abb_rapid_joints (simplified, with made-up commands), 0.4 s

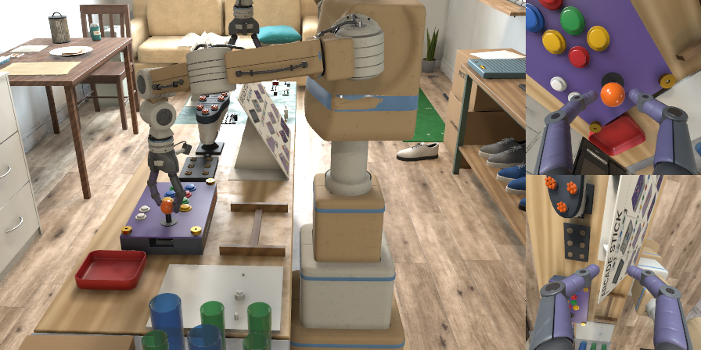R joints 141 48 -123 129 -75 29 -22, 302 -316 331, 0 0 -100, -99 -14 0, 38, tips 0 -27 146, 0 27 147. L joints 86 9 -107 59 -72 5 105, 464 176 108, 0 0 -100, -80 60 0, 42, tips 0 30 146, 0 -30 147. Torso joints 591. Base. Camera 157 1364 749, 5 -90 -43, -100 -5 -2
T_ROB_R: MoveAbsJ [141.1,47.7,-123.0,129.3,-75.0,29.3,-22.4], v10, fine, tool0;
T_ROB_R: g_MoveTo 37.7;
T_ROB_R: Set_thumb [0.0,-27.3,145.6];
T_ROB_R: Set_index [0.0,27.1,146.6];
T_ROB_L: MoveAbsJ [85.8,9.1,-107.1,59.3,-72.4,4.8,105.0], v10, fine, tool0;
T_ROB_L: g_MoveTo 42.5;
T_ROB_L: Set_thumb [0.0,29.6,146.0];
T_ROB_L: Set_index [0.0,-29.5,147.0];
Set_torso [590.8];
Set_base [0.0,0.0,0.0];

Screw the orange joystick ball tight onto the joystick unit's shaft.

T_ROB_R: Set_thumb [0.0,-27.2,145.9];
T_ROB_R: Set_index [0.0,26.7,146.8];
T_ROB_L: MoveAbsJ [85.1,9.0,-105.5,58.4,-73.3,3.9,110.4], v20, fine, tool0;
T_ROB_L: g_MoveTo 35.5;
T_ROB_L: Set_thumb [0.0,24.6,146.0];
T_ROB_L: Set_index [0.0,-23.5,147.0];
Set_base [0.1,0.0,0.0];
